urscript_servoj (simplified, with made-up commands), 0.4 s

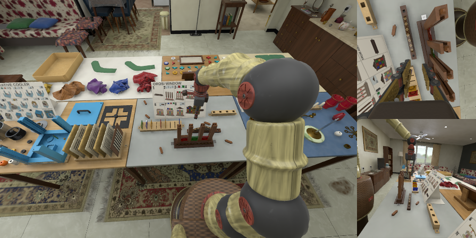R joints -9 6 29 96 1 51 105, 518 91 248, -1 1 -100, -99 11 1, 28. Torso joints 230. Base. Camera 3 196 915, 58 0 -81, 1 -100 0
servoj([-0.1612, 0.1011, 0.5044, 1.6671, 0.0224, 0.8986, 1.8331])
rq_move(201)
set_torso([0.230])
set_base([0.000, 0.000, 0.0000])

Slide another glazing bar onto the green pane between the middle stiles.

servoj([-0.0320, 0.2923, 0.5523, 1.5504, 0.0042, 0.7720, 1.8948])
set_base([0.000, 0.000, -0.0002])
